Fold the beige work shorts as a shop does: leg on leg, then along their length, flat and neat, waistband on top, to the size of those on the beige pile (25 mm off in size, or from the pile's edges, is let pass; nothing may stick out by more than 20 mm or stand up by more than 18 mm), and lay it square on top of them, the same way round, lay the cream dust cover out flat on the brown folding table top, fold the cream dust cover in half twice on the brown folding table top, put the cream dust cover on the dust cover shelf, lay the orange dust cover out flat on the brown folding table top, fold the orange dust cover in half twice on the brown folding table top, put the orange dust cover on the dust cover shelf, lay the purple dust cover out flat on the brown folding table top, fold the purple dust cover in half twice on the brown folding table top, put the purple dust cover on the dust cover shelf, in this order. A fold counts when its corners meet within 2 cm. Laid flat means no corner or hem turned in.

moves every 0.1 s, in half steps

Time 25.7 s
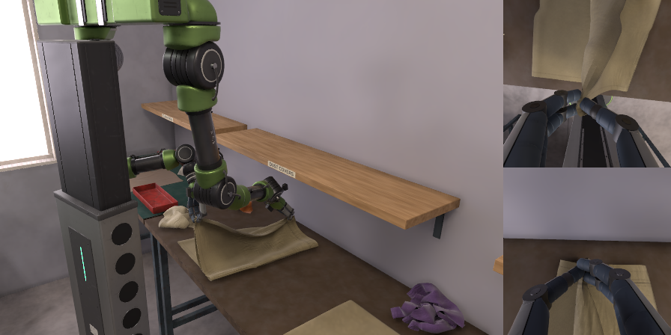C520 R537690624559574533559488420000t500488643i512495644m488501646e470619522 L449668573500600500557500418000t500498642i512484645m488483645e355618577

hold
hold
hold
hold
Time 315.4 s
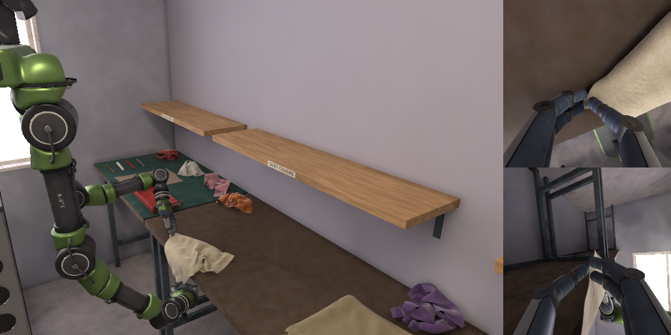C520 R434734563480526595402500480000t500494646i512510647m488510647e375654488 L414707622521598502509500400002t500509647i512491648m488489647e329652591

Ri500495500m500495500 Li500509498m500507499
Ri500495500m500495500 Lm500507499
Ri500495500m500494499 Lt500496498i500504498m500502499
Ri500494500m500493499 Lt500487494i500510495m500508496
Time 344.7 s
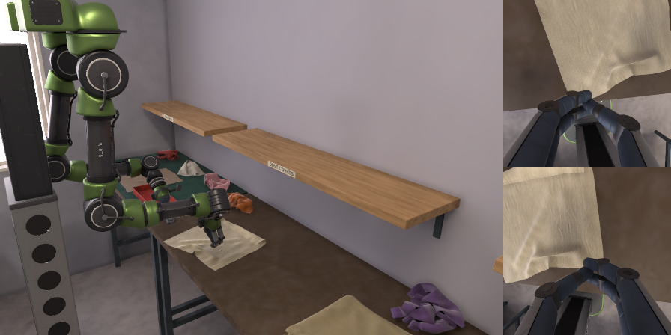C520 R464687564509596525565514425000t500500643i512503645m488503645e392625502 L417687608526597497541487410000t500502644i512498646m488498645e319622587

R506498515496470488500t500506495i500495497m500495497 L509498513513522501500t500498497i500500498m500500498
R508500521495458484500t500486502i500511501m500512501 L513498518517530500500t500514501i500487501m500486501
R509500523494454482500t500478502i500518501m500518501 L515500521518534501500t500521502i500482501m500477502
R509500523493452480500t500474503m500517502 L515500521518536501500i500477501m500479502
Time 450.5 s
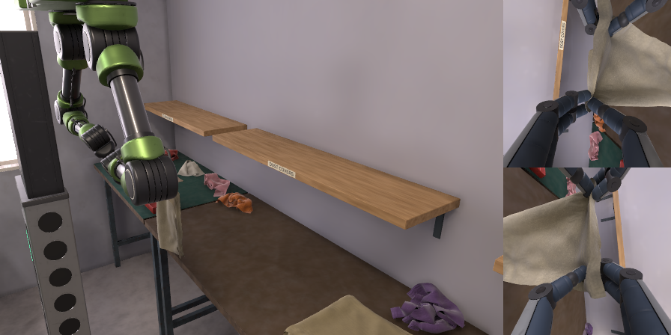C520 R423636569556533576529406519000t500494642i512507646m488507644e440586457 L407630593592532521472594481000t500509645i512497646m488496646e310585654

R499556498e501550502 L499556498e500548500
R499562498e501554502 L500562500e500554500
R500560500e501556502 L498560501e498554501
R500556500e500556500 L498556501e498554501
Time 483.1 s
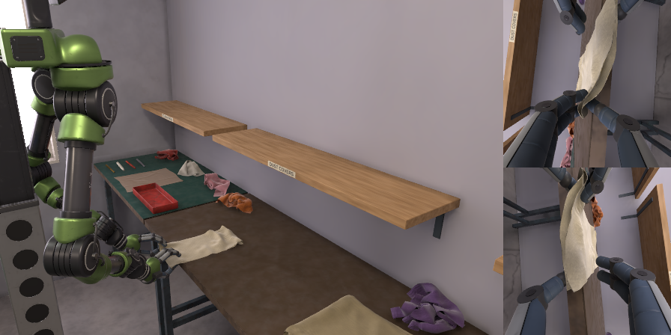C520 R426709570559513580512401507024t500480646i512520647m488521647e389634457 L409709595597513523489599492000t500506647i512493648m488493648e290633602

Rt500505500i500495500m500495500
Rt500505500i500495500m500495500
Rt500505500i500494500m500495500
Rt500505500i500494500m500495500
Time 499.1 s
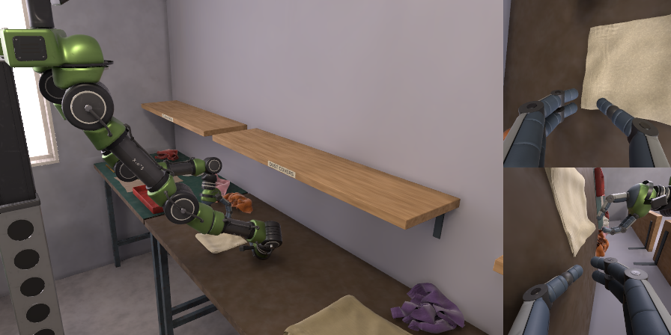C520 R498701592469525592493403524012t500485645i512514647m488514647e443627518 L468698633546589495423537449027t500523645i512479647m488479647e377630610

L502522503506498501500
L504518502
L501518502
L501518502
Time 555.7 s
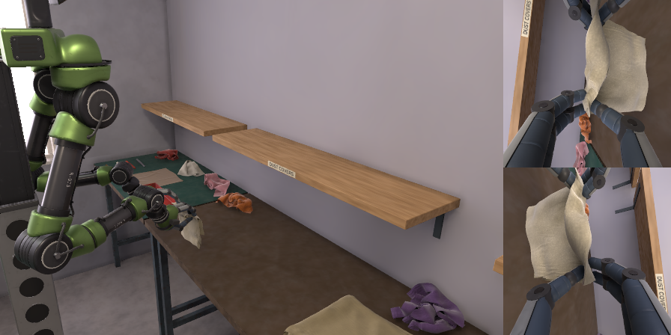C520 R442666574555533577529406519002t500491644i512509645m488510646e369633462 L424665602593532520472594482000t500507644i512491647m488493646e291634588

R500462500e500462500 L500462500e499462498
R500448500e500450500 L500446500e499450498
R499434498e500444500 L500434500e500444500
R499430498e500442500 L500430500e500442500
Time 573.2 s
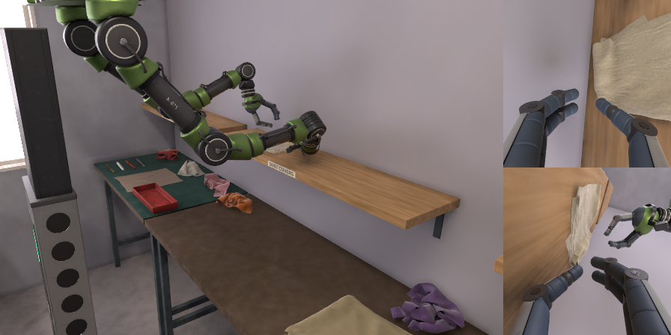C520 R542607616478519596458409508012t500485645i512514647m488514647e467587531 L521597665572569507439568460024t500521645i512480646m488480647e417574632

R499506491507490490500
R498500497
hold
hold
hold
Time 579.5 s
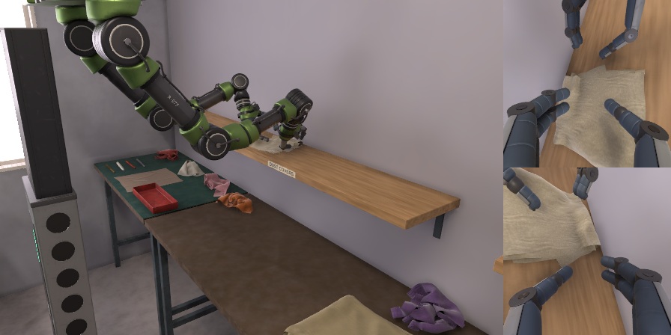C520 R539608621527557577571434525041t500471645i512528647m488528647e465585539 L517605641576564488442558443050t500534645i512467647m488467647e409584625

R502506516499536523500 L496508471492500499500
R502506516499536523500 L498506470492500499500
R502508516498536521500 L498506470490500500500
R501508514500534520500 L496506471490500500500
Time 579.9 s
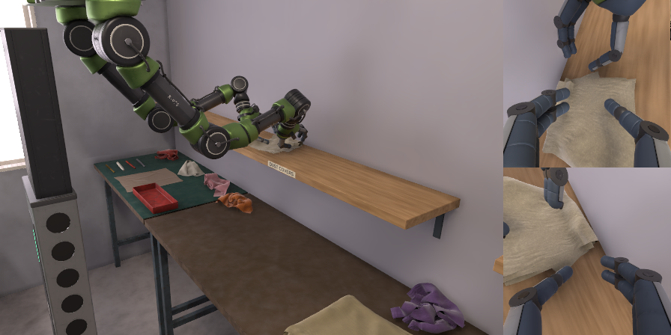C520 R540609624534562571582443510041t500471645i512528647m488528647e464585541 L517606636576563485442556440050t500534645i512467647m488467647e408585624

R500504510501526514500
L496502488496500498500
L496500495
hold
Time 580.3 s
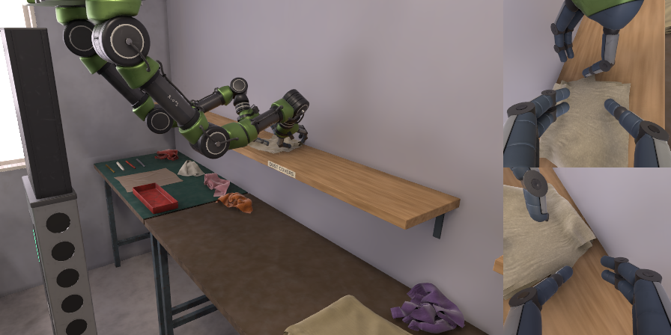C520 R541610625537563568585447503041t500471645i512528647m488528647e464585541 L517607634576563484442554439050t500534645i512467647m488467647e407586623

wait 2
R493504497 L497506500
R490508497 L497514500
R488512497 L496522498
R488514497 L496522498
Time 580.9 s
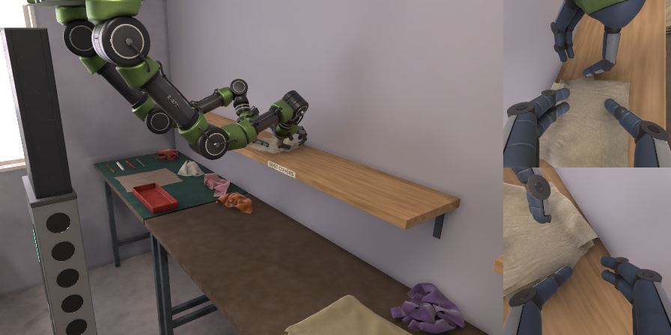C520 R540611625537563568585447502041t500471645i512528647m488528647e463585541 L517608634576562484443554439050t500534645i512467647m488467647e406586623

R490514497 L496520498
R493512497 L496516498
R494510499 L497514500
R496510498 L497512500
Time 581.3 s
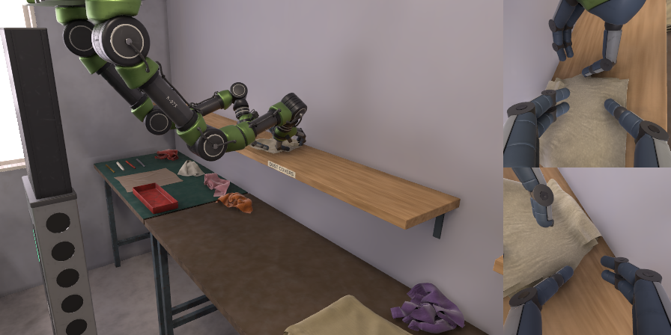C520 R539613624537563568585447502039t500472645i512528647m488528647e462586541 L517611634577562484443555439049t500533645i512467647m488467647e406587622

R492510496t500499501
R490510493
R487508489 Lt500503501
R486506488t500495502 Lt500504501
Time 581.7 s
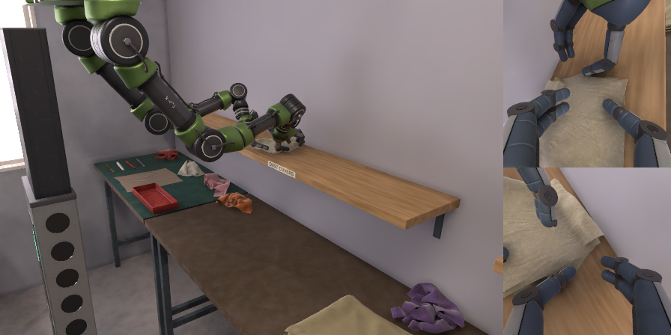C520 R538613624537563568585447502035t500476644i512528647m488528647e461587540 L517612634577562483443554439047t500531645i512467647m488467647e406587622

R486506488t500493502 Lt500505501
R483506487t500492502
R481506487t500491502 Lt500506501
R479506485t500490502 Lt500507502
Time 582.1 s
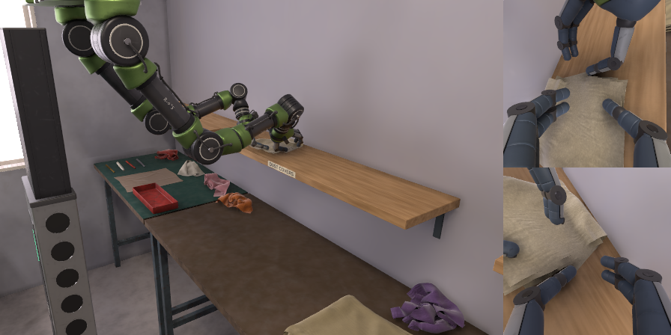C520 R536613622537563568585447502036t500476645i512528647m488528647e459589539 L517612634577562483443554439047t500531645i512467647m488467647e406587623

R479506485t500489502
R479506485t500488501 Lt500508502
R478506486t500488501 Lt500508501
R478508486t500488501 Lt500508501
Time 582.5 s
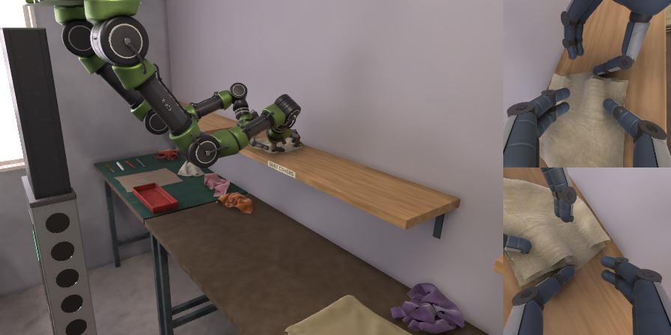C520 R533613620538562568585447502038t500473645i512528647m488528647e457591537 L517611634577562483443554439048t500532646i512467647m488467647e406587623

R478508486t500488501 Lt500508501
R479508485 Lt500509501
R483508487t500488502
hold
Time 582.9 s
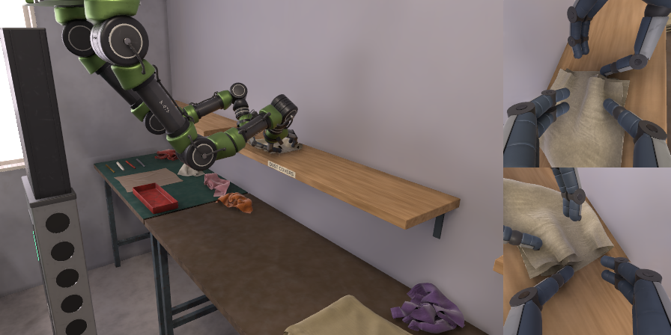C520 R530613618538562569585447502039t500472645i512528647m488528647e455592536 L517611634577562483443554439048t500532646i512467647m488467647e406587623

Rt500488502 Lt500510501
hold
Lt500510500
hold
Lt500510500
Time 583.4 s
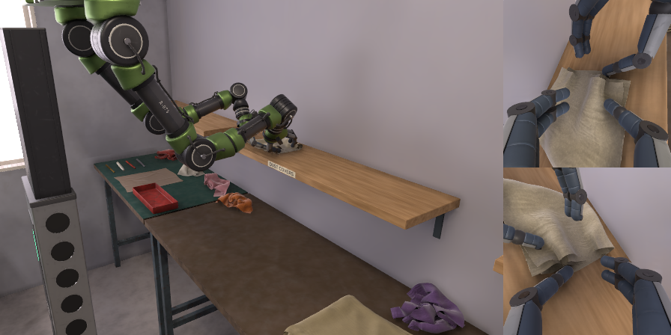C520 R530612618537562569585447502040t500471645i512528647m488528647e454593535 L517611634577562483443554439049t500533645i512467647m488467647e406587623

R492510496 Lt500510501
R487510492
R483510490 Lt500510501
R480510490
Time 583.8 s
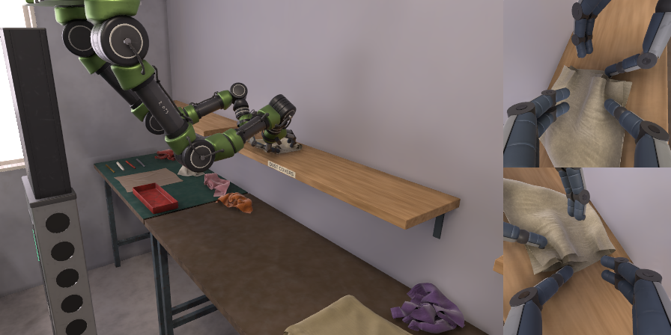C520 R529612617538562569585447502040t500471645i512528647m488528647e453593535 L517611634577562483443554439050t500534645i512467647m488467647e406587623

R480510490 Lt500510501
R480510490
R480510490
R480510490 Lt500511502
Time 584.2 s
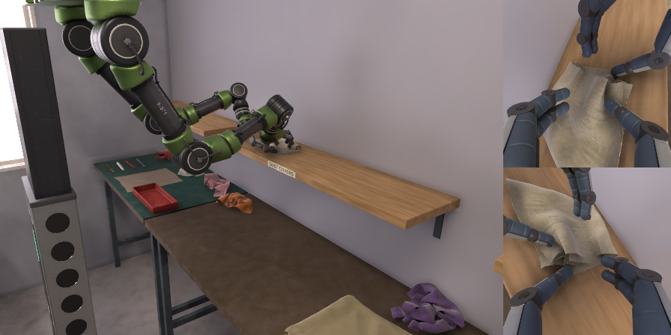C520 R526612616537562569585447502040t500471645i512528647m488528647e451595534 L517611634577562483443554439050t500534645i512467647m488467647e406587623

R484510492t500488502
hold
hold
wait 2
R498500494t500482501i500505500m500505500 L498498497
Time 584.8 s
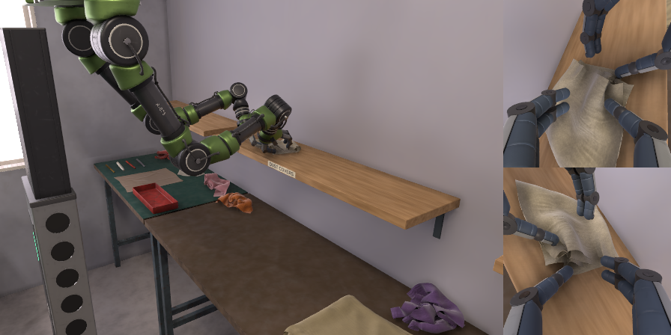C520 R525612615537562569585447502040t500471646i512528647m488528647e450595533 L517611634577562483443554439050t500534646i512467647m488467647e406587623

R500490493 L499486498
R501480492t500481500 L499476498t500510500
R500476490497500500500 L496468501503500500500
R490474490495498489500i500501500 L479470508510500497500t500502499
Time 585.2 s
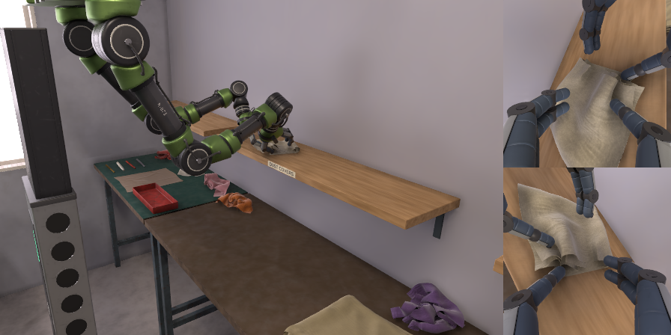C520 R526610614537563568585448502059t500457646i512532647m488533647e451595533 L517609634576563484442554439059t500543646i512467647m488467647e406586623

R477476489491494477500t500496500 L460478519521500495500t500494499
R465478489489492468500t500509500 L443488527527498493500t500491500
R459482488489492464500t500513500 L435492530531498492500t500492500
R459482488489492464500 L435494533533496491500
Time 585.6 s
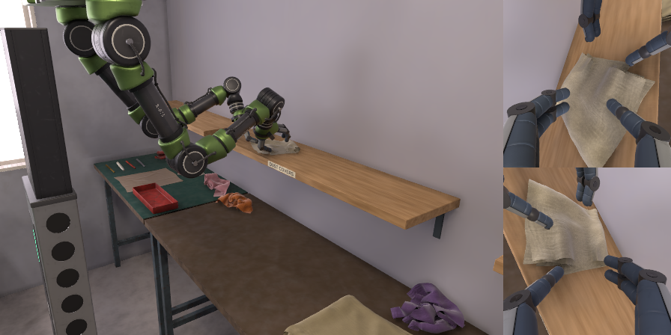C520 R522607613543561566577437508056t500460646i512533647m488533647e446597532 L510606638578562492445563446052t500536646i512467647m488467647e401591621

R462484488489492464500t500506499 L437496533534496493500
R463484487489490464500 L439498532534496493500
R463486487489490464500 L439498532534498493500
R462486485489492464500 L439496532534498493500
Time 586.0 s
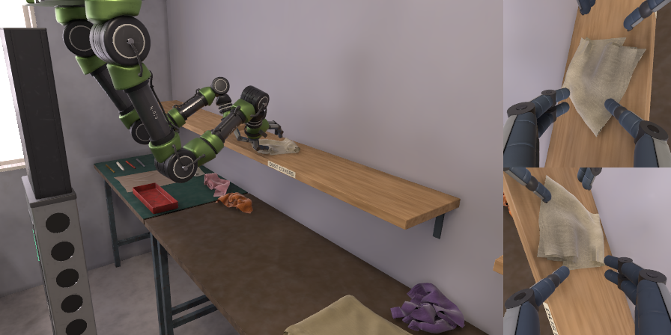C520 R517604611552556565562424516050t500466645i512533647m488533647e439600529 L501605643581559504448574457050t500534646i512467647m488467647e392596618

R463486487490492465500 L440496529531498492500
R473488490491494474500 L454496521524498495500
hold
R493496497 L489498505506498498500
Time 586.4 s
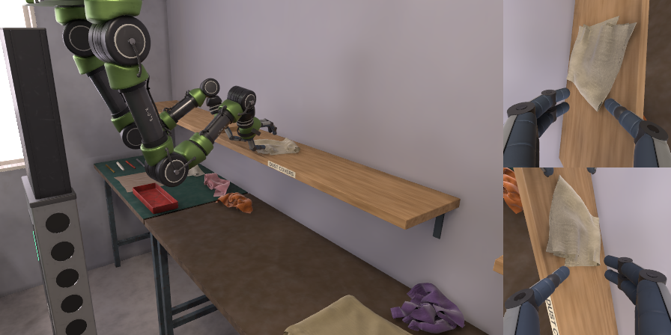C520 R512602609557551564549416522050t500466645i512533647m488533647e433602527 L493605647583555513451581468050t500534646i512467647m488467647e385599615

hold
hold
hold
R496498498
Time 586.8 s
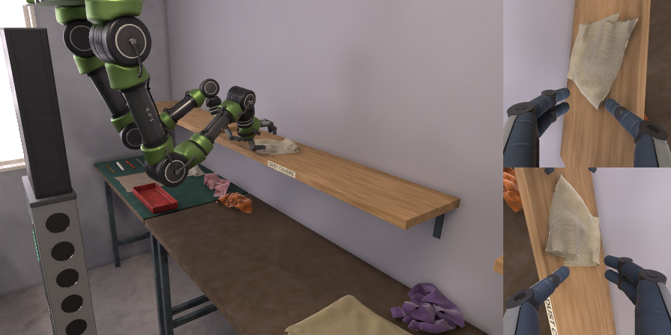C520 R512603609558551564549416523050t500466645i512533647m488533647e433602527 L493605648583554514452582468050t500534646i512467647m488467647e385600615

hold
L496498498
R496500498
hold
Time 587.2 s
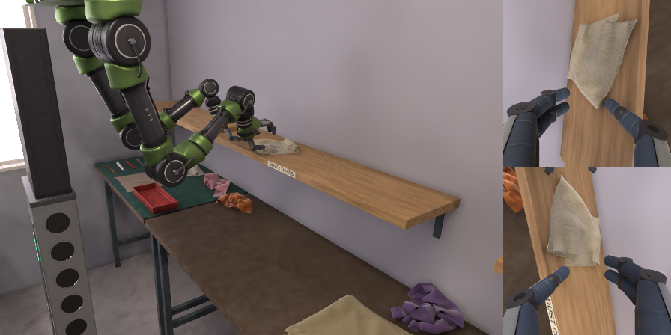C520 R512602609558551564549416523050t500466645i512533647m488533647e433602527 L493605648583554514452582468050t500534646i512467647m488467647e384600615

L497500500
hold
hold
L481500491508496494500
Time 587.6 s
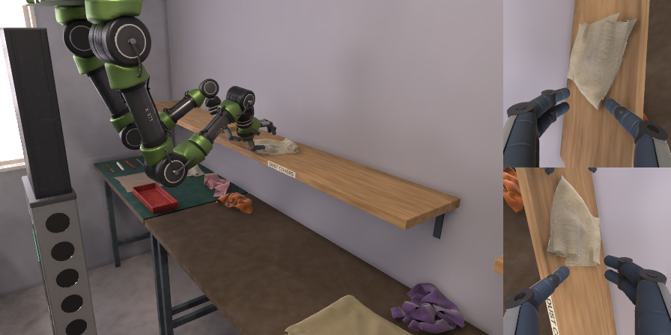C520 R512603609558551564549416523050t500466645i512533647m488533647e433602527 L493605648583554514452582468050t500534646i512467647m488467647e384600615

L467504482515494487500
L454506474521490482500
L448506473524490478500
L447504474525488477500
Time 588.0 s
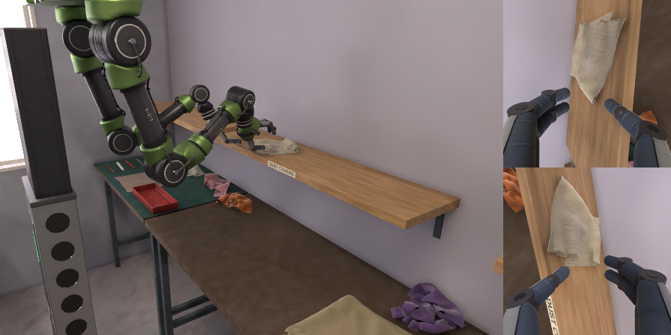C520 R512603609558551564549416523050t500466645i512533647m488533647e433602527 L487606645587544523461589475050t500534646i512467647m488467647e374603610

L447506474525488477500
L452512478524488475500
L456520480523486474500
L460526482523486474500
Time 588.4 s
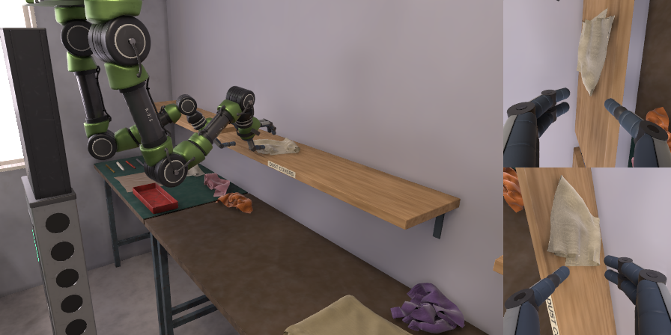C520 R512603609558551564549416523050t500466645i512533647m488533647e433602527 L480608642589529534475596485050t500534646i512467647m488467647e359606603

L462530481522486472500
L463530480522486472500
L464528481520486473500
L472520486515490479500
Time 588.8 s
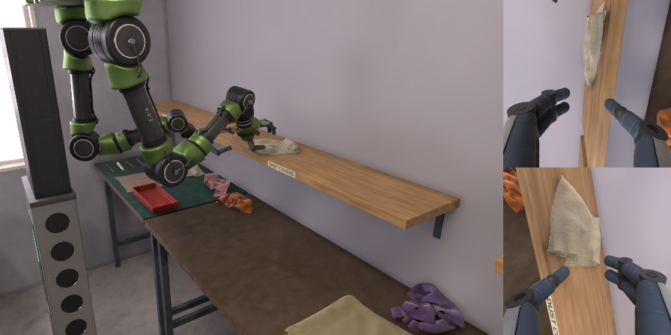C520 R512603609558551564549416523050t500466645i512533647m488533647e433602527 L474612639589512544490599495050t500534646i512467647m488467647e344606600

L483512490
hold
L498500497
hold
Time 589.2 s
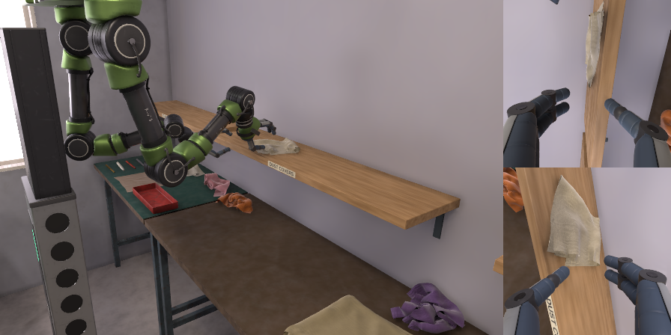C520 R512603609558551564549416523050t500466645i512533647m488533647e433602527 L473613639589507545493600497050t500534646i512467647m488467647e340605599

hold
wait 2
L505492504491492504500
L513486508483484510500
L518478511475476513500
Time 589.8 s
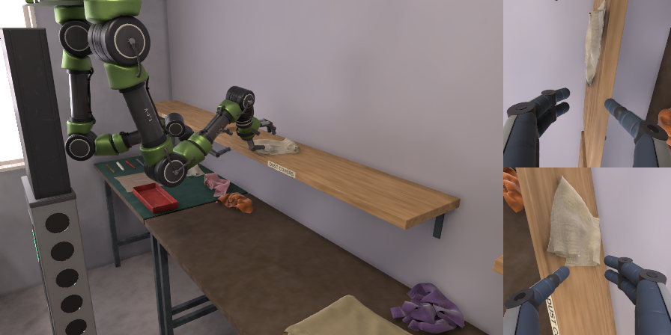C520 R512602609558551564549416523050t500466645i512533647m488533647e433602527 L474612639587511548492599493050t500534646i512467647m488467647e343606600

L522476514472472516500
L522476514470472517500
L522476514470472517500
L521476512470472517500
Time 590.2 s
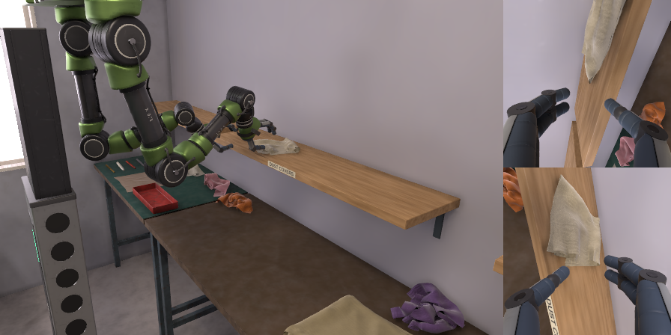C520 R512603609558551564549416523050t500466645i512533647m488533647e433602527 L477609642578526557486596476050t500534646i512467647m488467647e355606602

L519474513471472518500
L521474512471470518500
L522474514471470518500
L521476515470470517500
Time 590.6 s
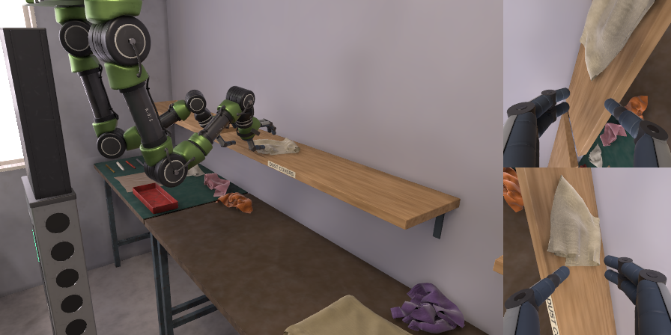C520 R512603609558551564549416523050t500466645i512533647m488533647e433602527 L481606644565542563482589459050t500534646i512467647m488467647e370604604

L521476515471472514500
L521482515468476511500
L523488511465482506500
L521496509461486501500
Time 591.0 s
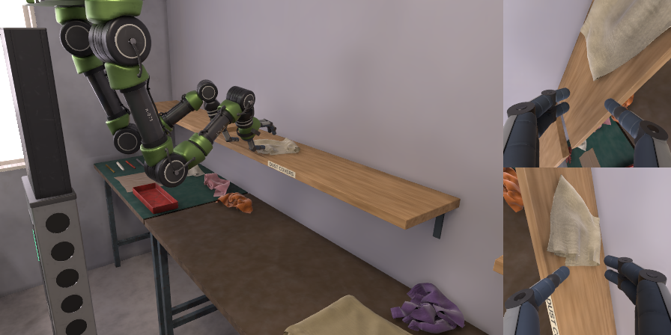C520 R512603609558551564549416523050t500466645i512533647m488533647e433602527 L484604647553557563483580442050t500534646i512467647m488467647e383601607

L523498508460486499500
L521500509459486498500
L524500510460486497500
L523502508460488497500
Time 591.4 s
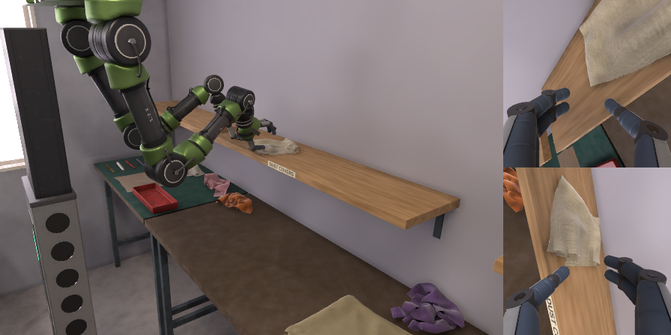C520 R512603609558551564549416523050t500466645i512533647m488533647e433602527 L488604648549569553489565425050t500534646i512467647m488467647e390598612

L523502508460488497500
L523502508459488498500
L521502509459488498500
L523502511460488497500
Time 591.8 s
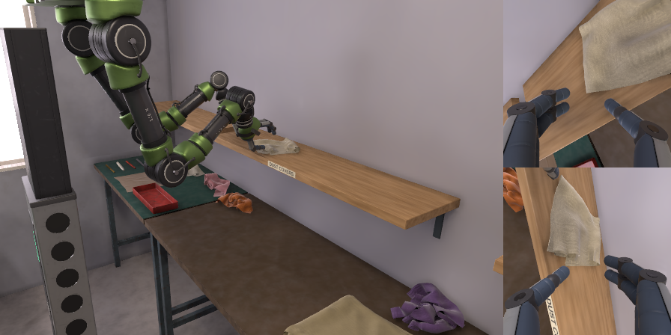C520 R512603609558551564549416523050t500466645i512533647m488533647e433602527 L492605649547579540495548412050t500534646i512467647m488467647e395595616

L521502509460488497500
L521502509460486497500
L523502508460486497500
L523502508460486497500
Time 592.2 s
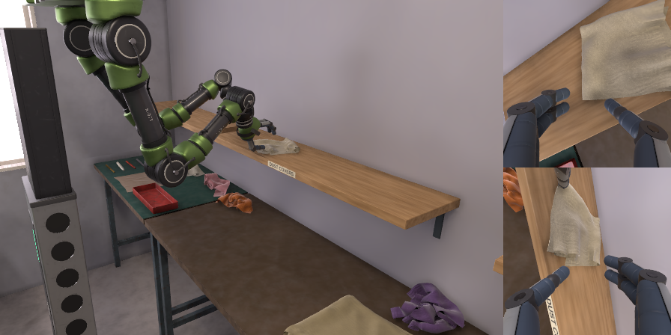C520 R512603609558551564549416523050t500466645i512533647m488533647e433602527 L496606650546585526502528404050t500534646i512467647m488467647e398592621

L524504510462488498500
L521516512472492498500
L519528513
L511530509
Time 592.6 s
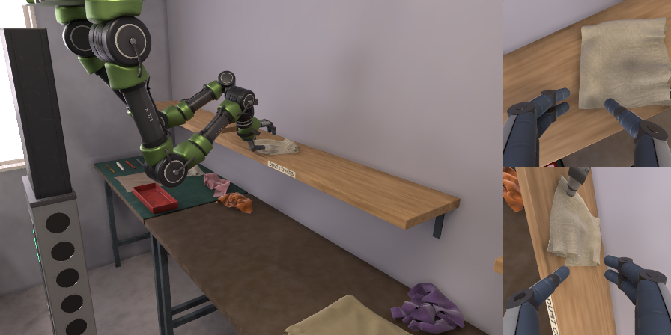C520 R512603609558551564549416523050t500466645i512533647m488533647e433602527 L500608652545588513508511401050t500534646i512467647m488467647e401589626

L505528504
L500522500
L499522498
L499520498
